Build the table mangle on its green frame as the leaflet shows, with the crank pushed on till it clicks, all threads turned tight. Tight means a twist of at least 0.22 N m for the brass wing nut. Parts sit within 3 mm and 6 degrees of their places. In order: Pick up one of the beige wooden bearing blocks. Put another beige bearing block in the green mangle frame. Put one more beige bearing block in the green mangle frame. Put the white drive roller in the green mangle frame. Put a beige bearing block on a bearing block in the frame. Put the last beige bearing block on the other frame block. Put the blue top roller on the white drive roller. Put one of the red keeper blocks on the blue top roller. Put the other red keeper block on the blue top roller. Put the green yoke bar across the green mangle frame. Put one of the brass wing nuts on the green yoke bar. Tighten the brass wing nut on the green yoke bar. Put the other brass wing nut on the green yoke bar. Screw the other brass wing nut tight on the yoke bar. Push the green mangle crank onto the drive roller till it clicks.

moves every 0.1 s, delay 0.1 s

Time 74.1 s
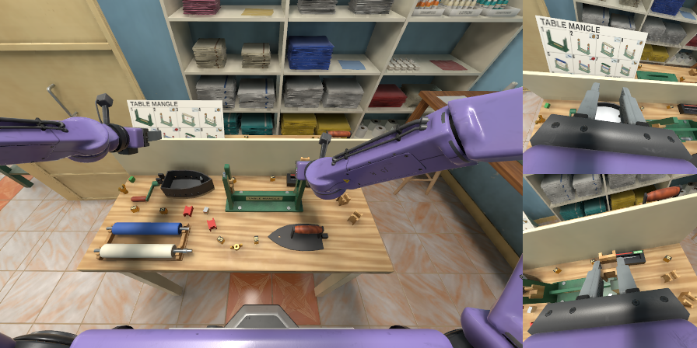C550 R535619355501564577600500499027e570517276 L412597370511557581599500487038e395519257 E500550

hold
hold
hold
R501501500
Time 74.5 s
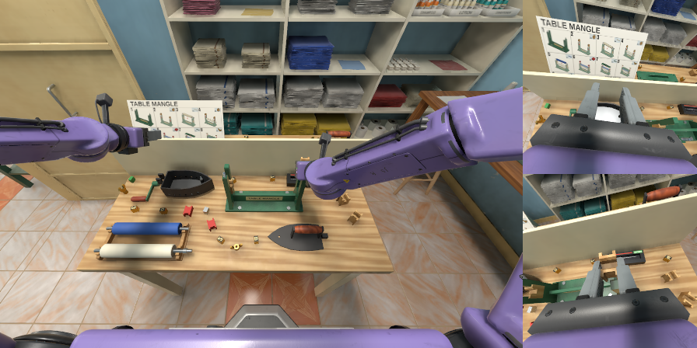C550 R535619355501564577600500499027e571517276 L412597370511557581599500487038e396519257 E500550

R501504499
R501506499499500499500
R500507499
R500507500
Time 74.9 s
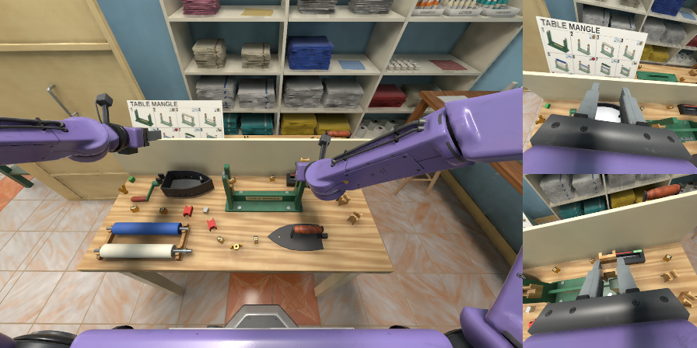C550 R535621355501565576600500499027e570518277 L412597370511557581599500487038e396519257 E500550

R500507500500500500500
R500505500
hold
hold
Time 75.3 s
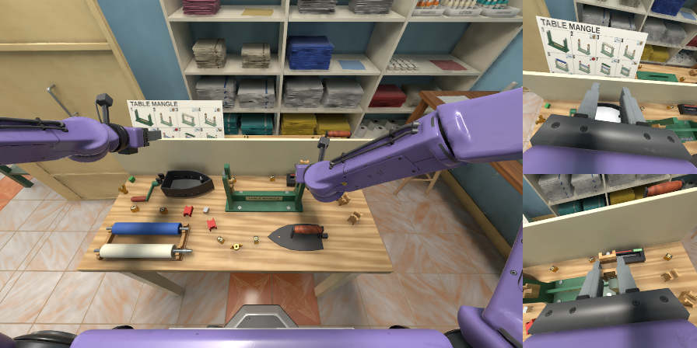C550 R535622355501565576600499499027e570519279 L412597370511557581599500487038e396519257 E500550

hold
R500502500
R500513500
R500526500
R500538500e496525526
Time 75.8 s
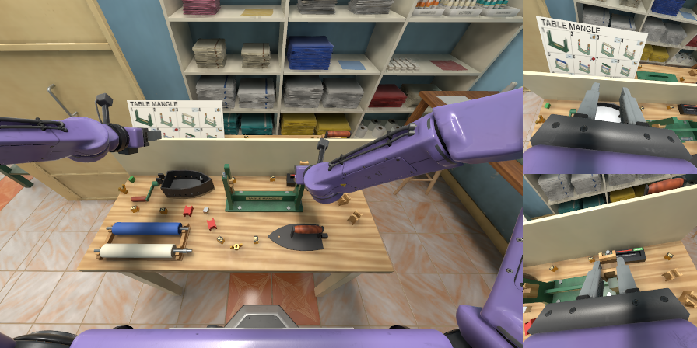C550 R535628355501565576600500499027e570522282 L412597370511557581599500487038e396519257 E500550

R500545500e494530529
R500548500e493533530
R500546500e494534527 L500500500
R500536500e495528520
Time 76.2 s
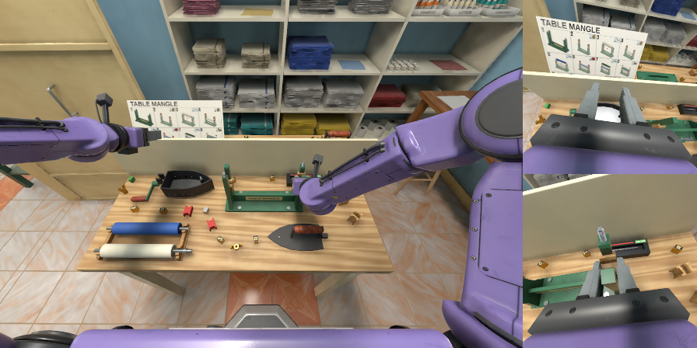C550 R535642355501565576600499499027e568533292 L412597370511557581599500487038e396519257 E500550

R500526500e496520513
R500513499
R500506499500500500511
hold
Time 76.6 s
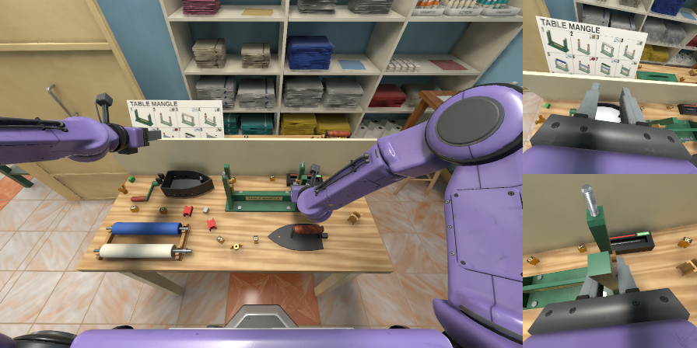C550 R535648355501565576600500499038e567538295 L412597370511557581599500487038e396518257 E500550

hold
hold
R501495488 L498508491498493499504
R501490475 L496516482497487498508
R500483462 L493523473496481497500
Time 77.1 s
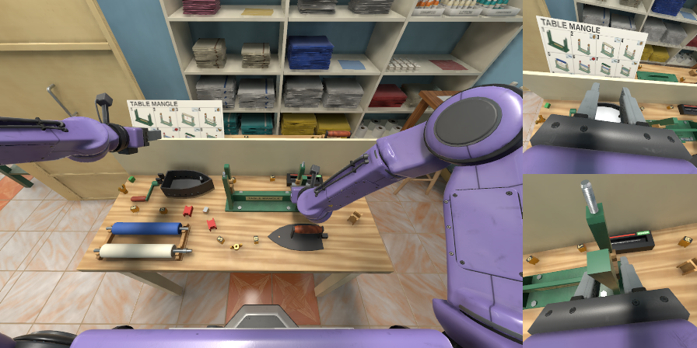C550 R535647351501565576600499499038e568536294 L411600368506559581600499493038e399517257 E500550

R500477457e501474482 L492524469497479496512
R499463467e504465472 L491526467496478496500
R500449481e510458461 L491527467496478496512
R504439496e518456451 L491528468496477496500e527491511
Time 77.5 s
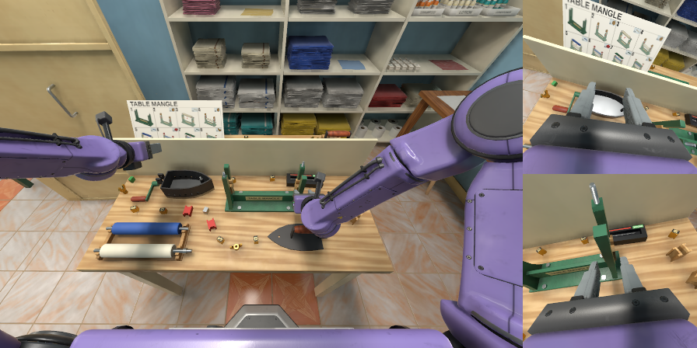C550 R535638340501565576600500499038e569525286 L408607359491561579599495515054e405513258 E500550

R510437504500499500500e523459447 L492528468496477496503e525494513
R522443513501498500500e529469448 L493528467496477496500e522496514
R533452520502497500500e533480454 L493527467496478496503e518499514
R543463526503497500500 L493528467497478495500e514502514
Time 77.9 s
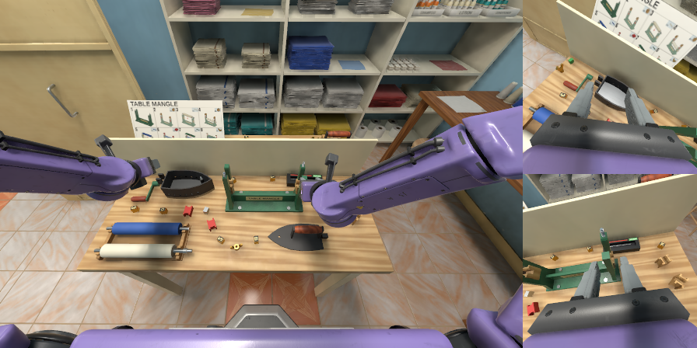C550 R539618342500564577600499500038e579514268 L406617348474566571591491541060e413512262 E500550

R549471530503497500500 L492528467497478495500
R553477532503497500500 L492528467497478495500
R554479533503496500500 L492527467497478495503
R554480532503496500500 L493527466498478495500
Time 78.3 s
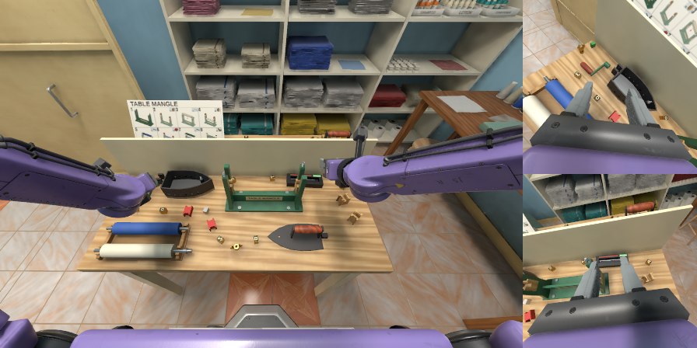C550 R556608352497562579600500504038e591514259 L403626336461570560576488564063e415513267 E500550

R554480531503496500500 L494528466499477495500
R554480531503497500500 L494528465499477494500e484516516
R552480530503497500500 L493528466499478494500e477519514
R543483525502498500500 L493528466500478494500e467523510
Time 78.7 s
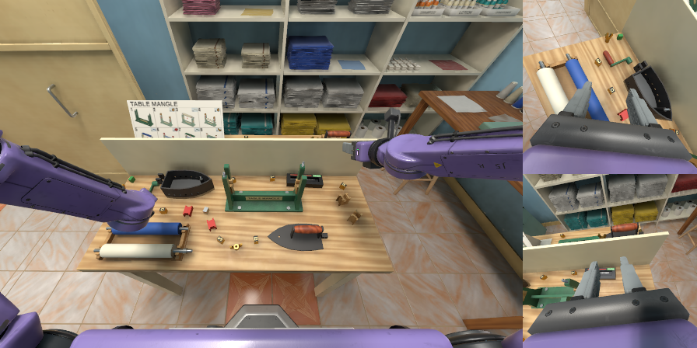C550 R574601363493559580600500509038e599518255 L400636324451573547555484582063e410518272 E500550

R531487518502498500500 L493528466500478494500e461529507
R518493510 L494528465500478494500e456534503
L494528465500478494500e455536500
R502499501 L494528465500478494500e456540497
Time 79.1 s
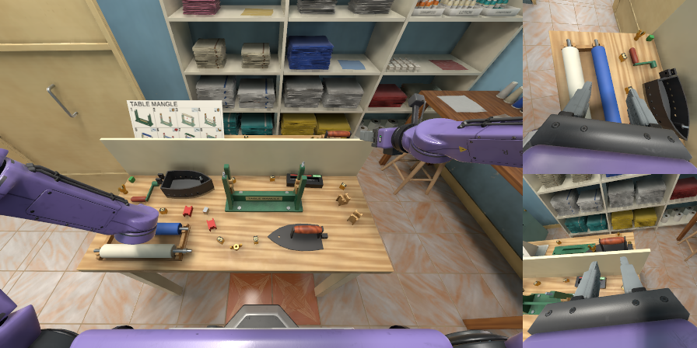C550 R585597369491557581599500512038e601520255 L398646313446577534531481593063e396529274 E500550

L495527467501478495500e458541494
L496524473501482496500e464538492
L496520480500487497500e472532491
L497512489500493498500e483520493
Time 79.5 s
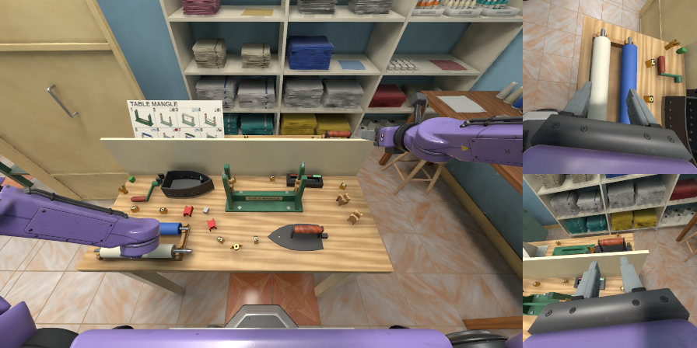C550 R585597369491557581599500511038e602519255 L396655301444580520505479598063e384542272 E500550

hold
hold
L501500500
hold
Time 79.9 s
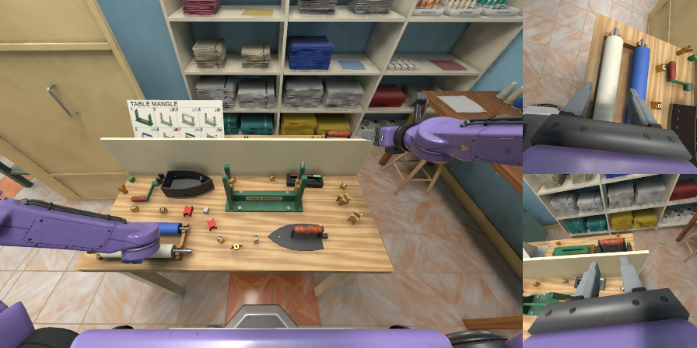C550 R585597369491557582599500511038e601519255 L396657300444581518502479598063e381544271 E500550

hold
hold
L497509501e494512500
L495519503500499500500e490523502
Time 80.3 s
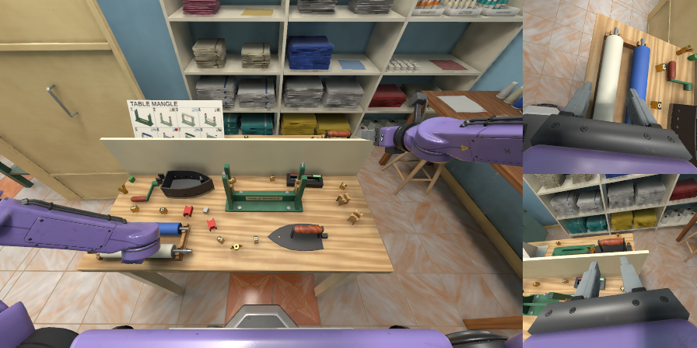C550 R585597369491557582599500511038e601519255 L396657300444581518502479598063e381545271 E500550

L493527504e488529504
L492529505e490530504
L492526505500500499500e491526501
L494521504e494523500
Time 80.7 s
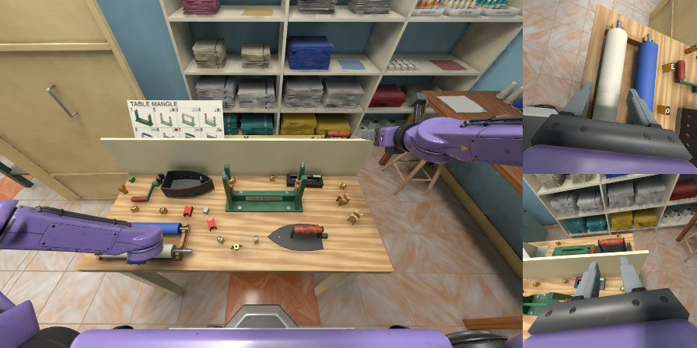C550 R585597369491557581599500511038e602519255 L393667302444581518501479598063e378555272 E500550

L497513503
hold
hold
L500500500500500500500
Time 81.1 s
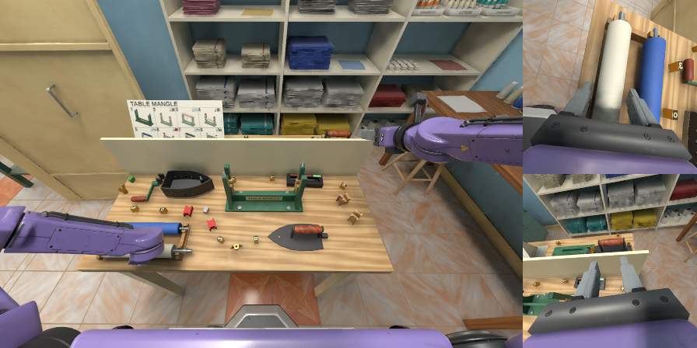C550 R585597369491557582599500511038e601519255 L393670303445581518501479598063e377558272 E500550

L500500499500500500460
L500500499500500500460
L500500500500500500460
L500500500500500500490
L500500500500500500490
L500500500500500500490
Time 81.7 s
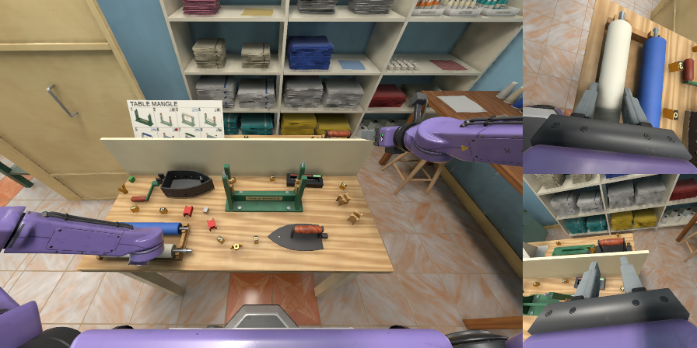C550 R585597369491557582599500511038e601519255 L393670303445581518501479598043e377558273 E500550

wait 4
L500487500
L502473501
L512460507501500500500
L526454512502500501500
L539455518503500501500
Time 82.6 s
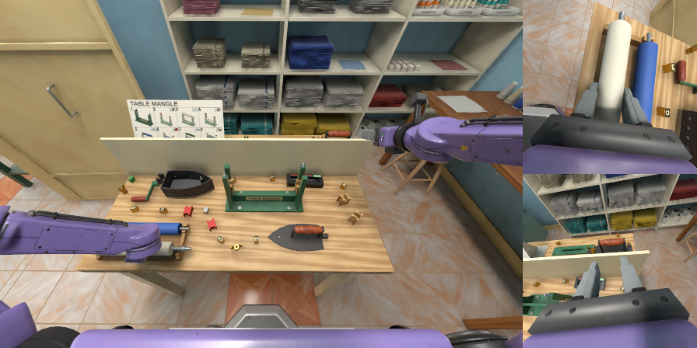C550 R585597369491557582599500511038e602519255 L396660304445582518501479598043e377552269 E500550

L546458522504500501500
L549462525504500500500
L550463525504500500500
L551463525504500500500
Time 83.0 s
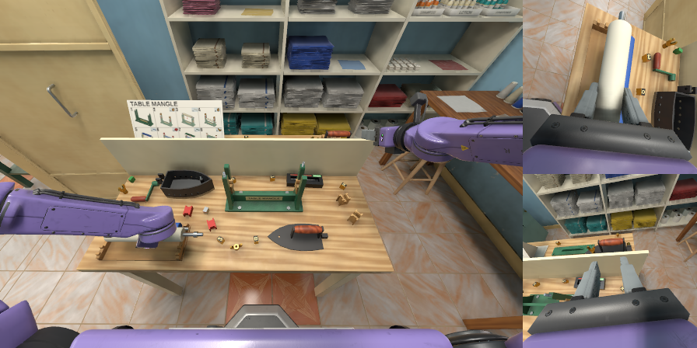C550 R585597369491557581599500511038e601519255 L409648311444580521500475597043e384546276 E500550

L551463524504501500500e535482524
L552463525505501500500e536482522
L552462525505501500500e537483520
L552463525505500500500e537484518
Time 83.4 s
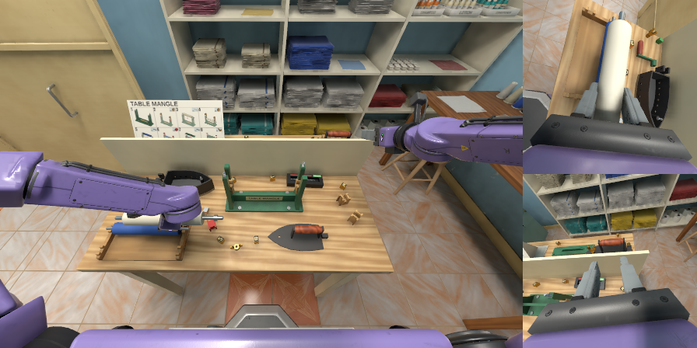C550 R585597369491557582599500511038e602519255 L429634320444579525501470595043e396540284 E500550

L551463525504500500500e538485516
L551463525504500500500e539486513
L551462525504501499500e539487511
L551462525505501499500e541488509
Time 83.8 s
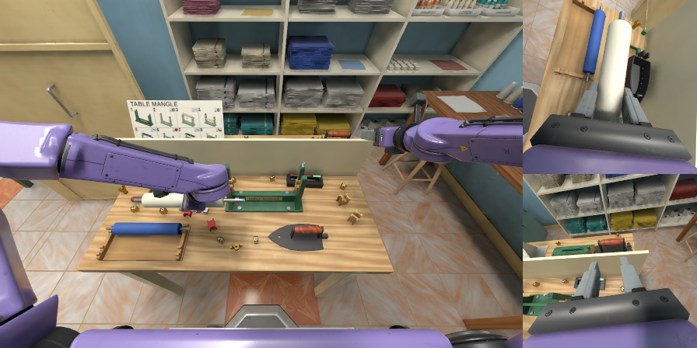C550 R585597369491557581599500511038e602519255 L446622329444578529501466594043e409535288 E500550

L551463525505500500500e541488508
L552465525505500500500e544490507
L553468525505500500500e546493507
L555476527505501500500e549499507
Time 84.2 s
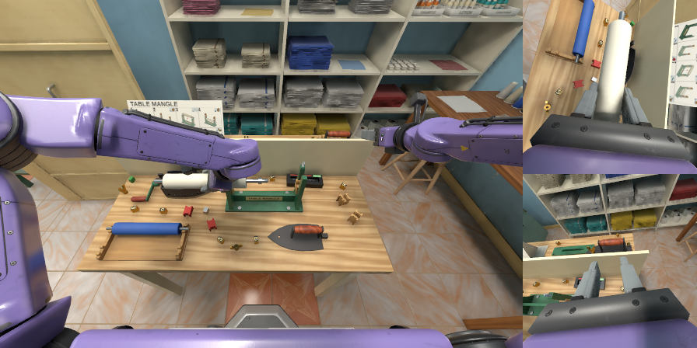C550 R585597369491557582599500511038e602519255 L462611337444577532500462592043e424532291 E500550

L557486527506501500500e553506509
L557499528507501500500e555514511
L557510528508501500500e556521511
L555518528508501500500e556529510
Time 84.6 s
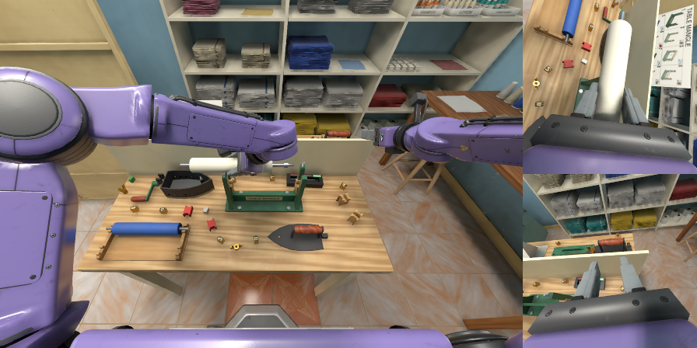C550 R585597369491557582599500511038e602520255 L483608347444574538500455589043e443536295 E500550

L552524527508501500500e554534507
L541529521507500500500e544534505
L528534514e532532504
L514536507504501500500
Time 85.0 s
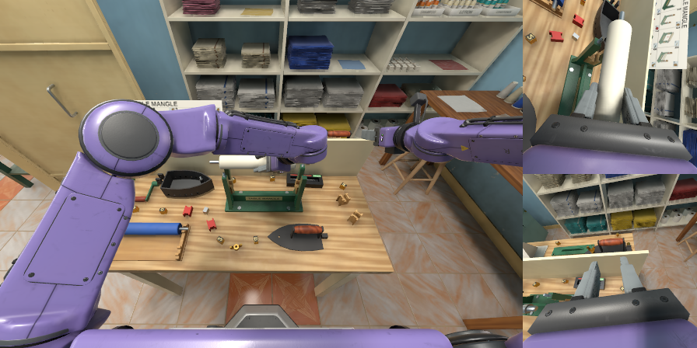C550 R585597369491557581599500511038e601519255 L499618355444571543500449586043e459547297 E500550

L505537503502501500500
L500537501
L498536500
L499530499e500523506
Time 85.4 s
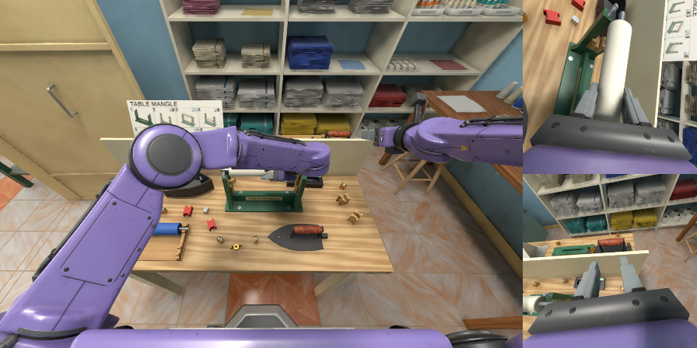C550 R585597369491557581599500511038e602519255 L500631356445571544501447585043e462556299 E500550

L500522498e498519505
L500511498
hold
L499499499
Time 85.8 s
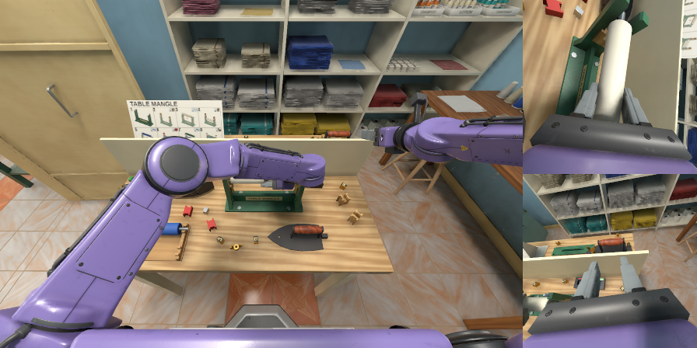C550 R585597369491557581599500511038e601519254 L500637356445571544501447585043e462561300 E500550

hold
hold
L500500499
L500502499501500500500
L500503498
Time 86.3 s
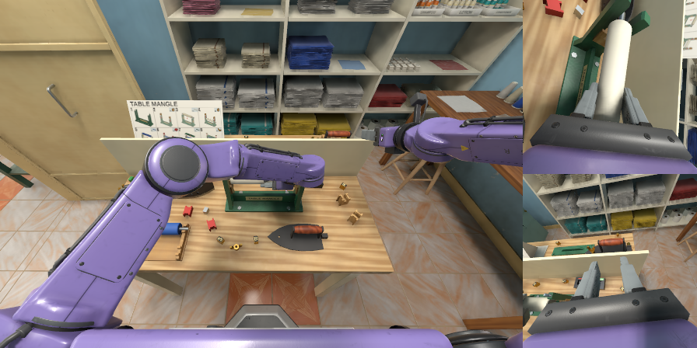C550 R585597369491557581599500511038e601519255 L500637356445571544501447585043e462561300 E500550

L501504498
L501504499
L501505499
L500505499e498508502
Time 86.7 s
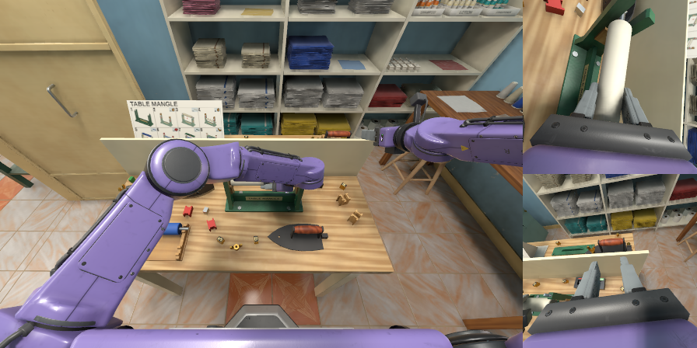C550 R585597369491557581599500511038e601519255 L500640356445571545501447585043e462563300 E500550

L500505499e497511503
L500505499e497509502
L500504500
L500504499
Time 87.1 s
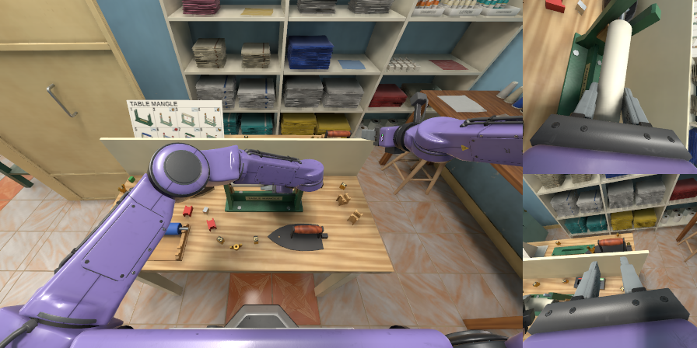C550 R585597369491557581599500511038e601519254 L500642355445571545501447585043e461566301 E500550

L500504499
L500505499
L500505499
L500505499
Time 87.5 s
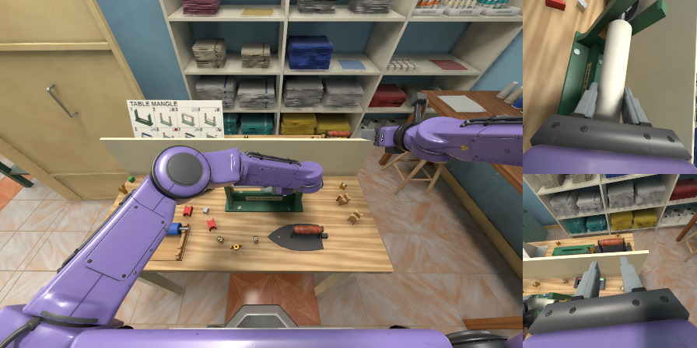C550 R585597369491557581599500511038e601519255 L500644356445571545501447585043e461568301 E500550

L500505499
L500505499
L500504499
L500503499
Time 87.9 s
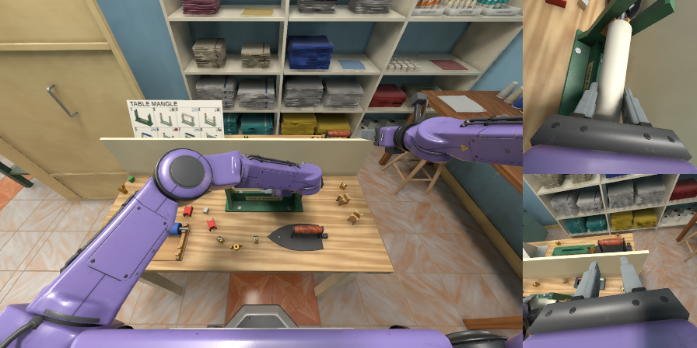C550 R585597369491557581599500511038e601519255 L500647356445571545501447585043e462569301 E500550

hold
hold
hold
L500500499500500500511
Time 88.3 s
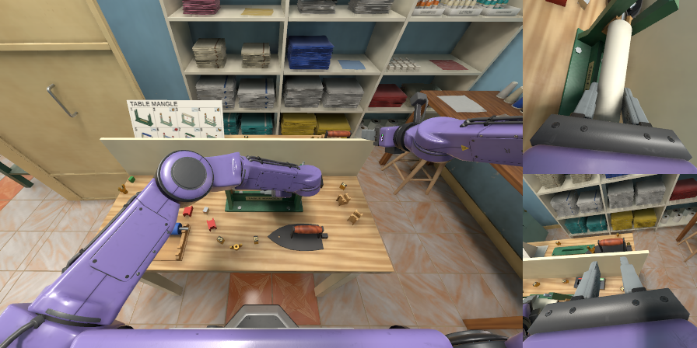C550 R585597369491557582599500511038e601519255 L500647356445570545501447585043e462570301 E500550

hold
hold
hold
hold
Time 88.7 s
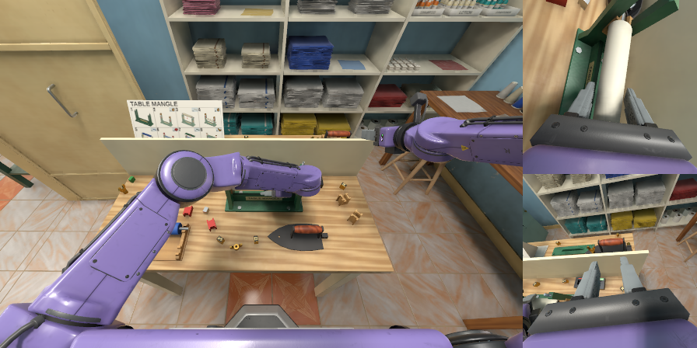C550 R585597369491557582599500511038e601519255 L500647356445570545501447585054e462570301 E500550

hold
hold
L500500500
R500502499500501500503 L501498499
R500512493500505500500 L505489493e498495500
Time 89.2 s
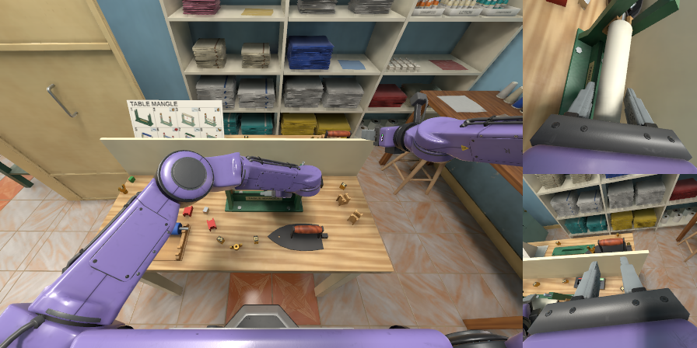C550 R585597369491557582599500511041e601519255 L500647356445570545501447585054e462570301 E500550

R500524485500511500500 L509477487500501500500e497490501
R500536477501517500500e510511507 L506462488499504502500e492476500
R500544471501521500504 L498452494497508504500
R500548469502523500500 L484446505496513506500
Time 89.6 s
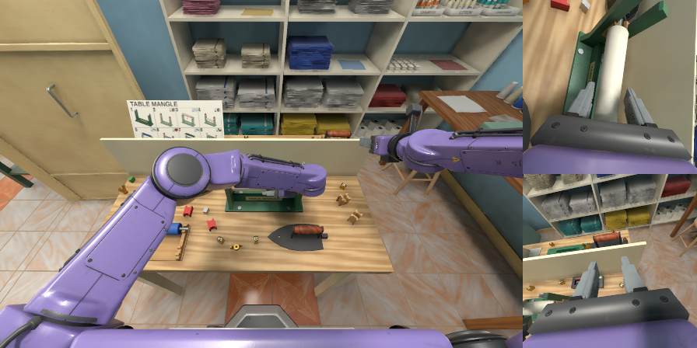C550 R585606364502557582600500497045e604523257 L502639352445570546504447585054e460563301 E500550

R500549468502523499500 L474445514494517508500
R500549468501523499500e492516537 L467446521494520509500
R500549468501524499500e483516544 L465448523494520509500
R500549467501524500500e477520549 L465456522494520509500
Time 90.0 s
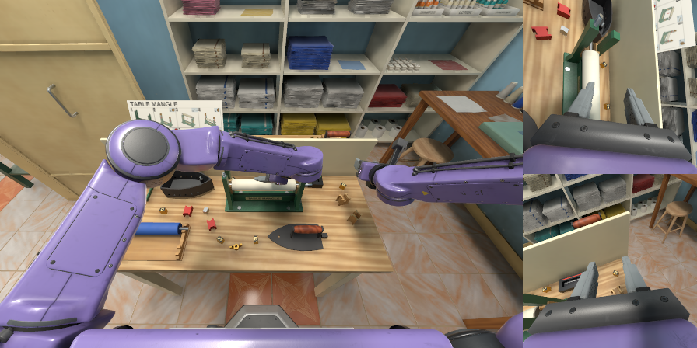C550 R585623353525556579596499471045e603529268 L494620357449568552526454585054e447549301 E500550

R500550467502524500503e474526551 L466465520495520509500
R500550466501523499500 L466476519495521509500
R500550466501523499500 L466485518496521509500
R500549466501523499500 L464490516497521509500
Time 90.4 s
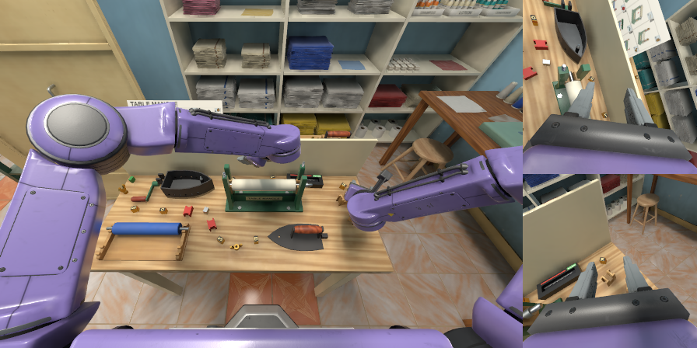C550 R585642340549554569582500442048e594538286 L481608365457567561554464577054e433541298 E500550

R500547467501523499500 L461493513498521508500
R500539474501518499500 L457492510499521508500
R501528482500512500500 L453492506500521508500
R501515491500506500500 L449492503501522509500
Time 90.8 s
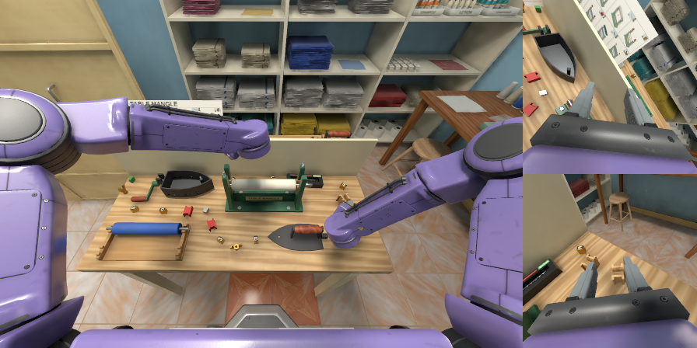C550 R585656331564553557567500426048e587552296 L467605369467564570574472561054e416539294 E500550

L448492500501522509500
L447492500501521509500
L447492500501521508500
R500500500 L447493501501521508500
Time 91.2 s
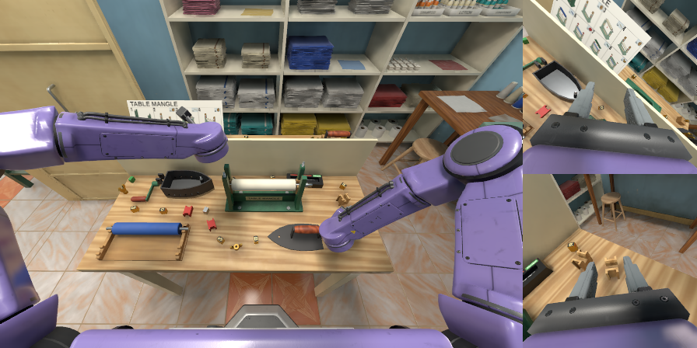C550 R586658330565553555565500424048e587554297 L451603369478561577589479542054e394540283 E500550

L447493501501521508500
L447493500501521509500
L447492500501521509500
L448492499501522509500
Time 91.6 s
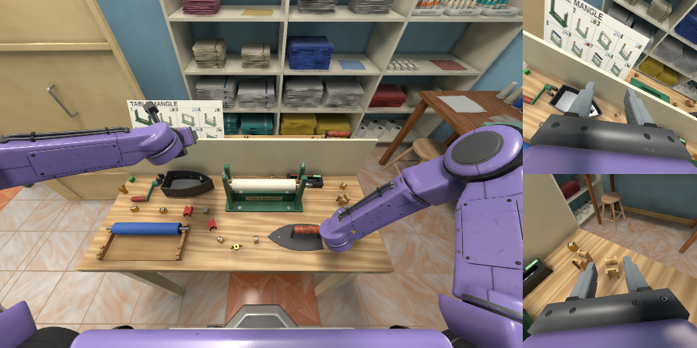C550 R586658330565553555565500424048e587554297 L430600370495558581598490514054e377548266 E500550

L449492500501521508500
L456494500501519507500
L465495500501515506500
L479497500501509504500
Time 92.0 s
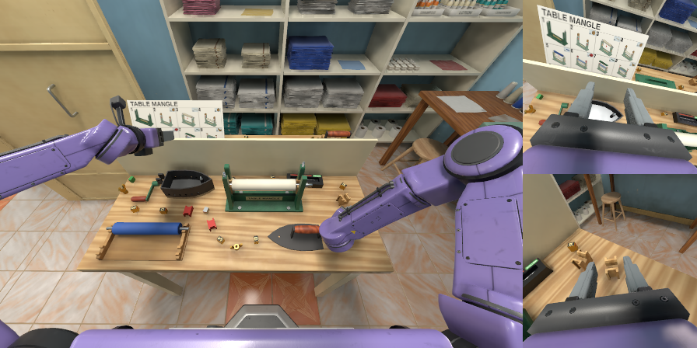C550 R586658330565553555565500424048e587554297 L416598370507557582600497493054e368558253 E500550

L490498500
hold
hold
hold
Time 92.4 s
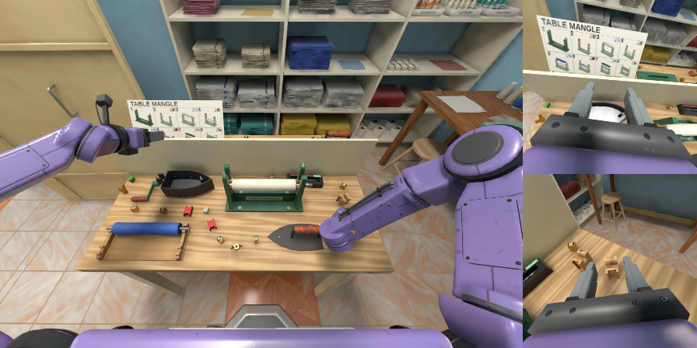C550 R586658330565553555565500424048e587554297 L412597370510557581599500487054e367560251 E500550

R503508503500501500500
R507517505
R510525508e499520506
R511527508500501501500e500521505
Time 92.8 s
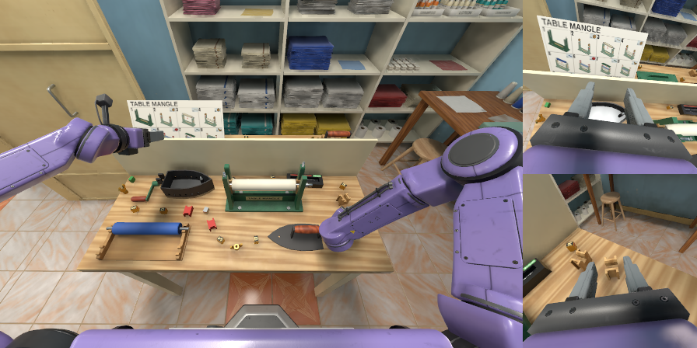C550 R588663331565553555564500423048e587558298 L412597370510557581599500488054e367560251 E500550

R510524508 Le501496500
R507519506
R504511503
R502505501
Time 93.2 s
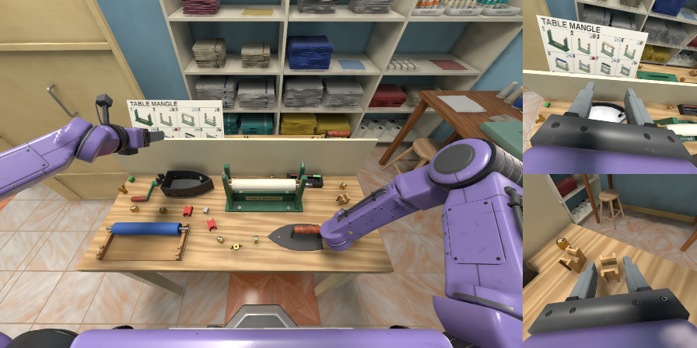C550 R590669334565553554564500423048e587563299 L412597370510557582599500488054e367559251 E500550

hold
hold
hold
R500500500500500500460
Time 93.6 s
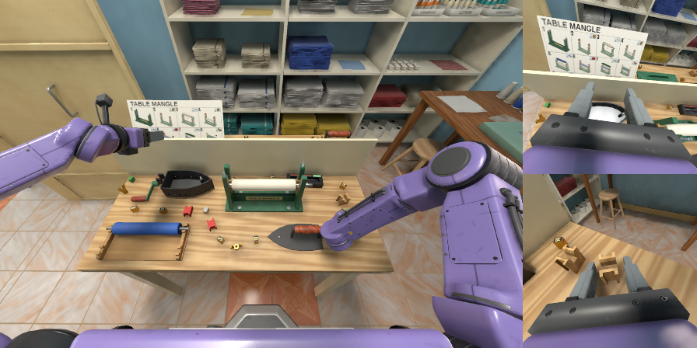C550 R590670334565553554564500423048e587564299 L412597370510557581599500488054e367559251 E500550

R500500500500500500460
R500500500500500500472
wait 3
R500486500
R498472500
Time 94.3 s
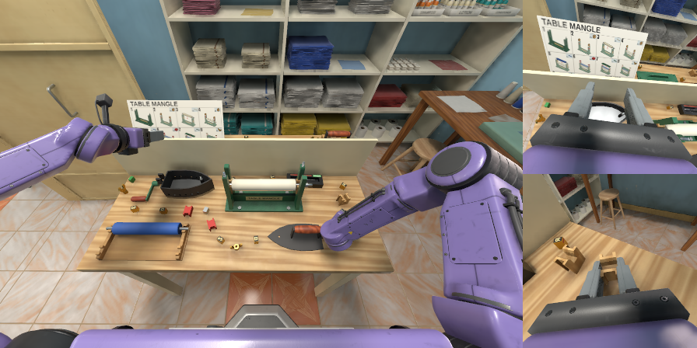C550 R590670334565553554564500423027e587563299 L412597370510557581599500488054e367559251 E500550

R489458501500498500500
R477452501500495500500
R465449502500493499500
R457450503500492499500e485461491
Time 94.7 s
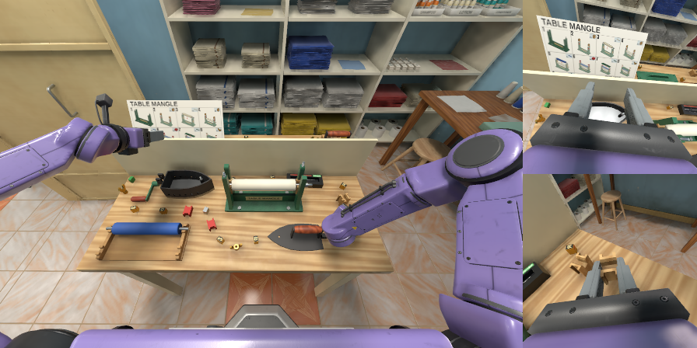C550 R586656334563554556567500425027e588550295 L412597370510557582599500488054e367559251 E500550

R453451504500491499500e483462490
R452452504500490500500e484465488
R452453504501490500500
R451454504501490500500
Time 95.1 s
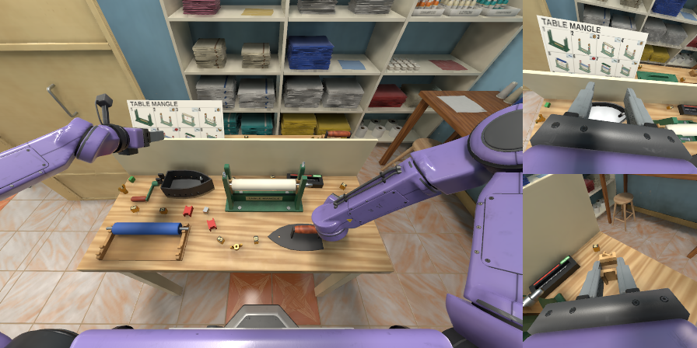C550 R570639335557553563574500433027e583538291 L412598370510557581599500488054e367559251 E500550

R449456506500490500500
R447457507500489500500
R445459508500488500500
R443461508500488500500
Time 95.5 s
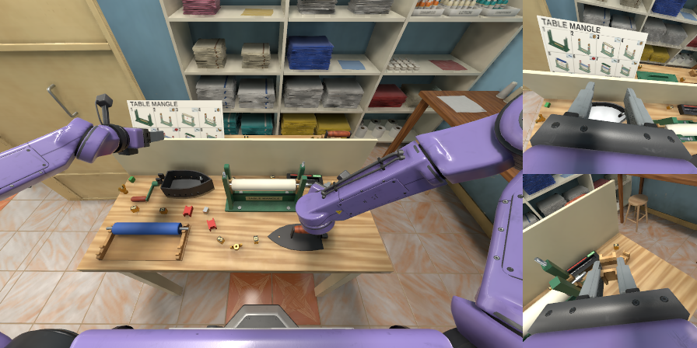C550 R550622338547553570583500444027e578530287 L412598370510557581599500488054e367559251 E500550

R442464508500488500500
R441466508500487500500
R440467509500487500500e479489495
R439468510500487500500e478491496
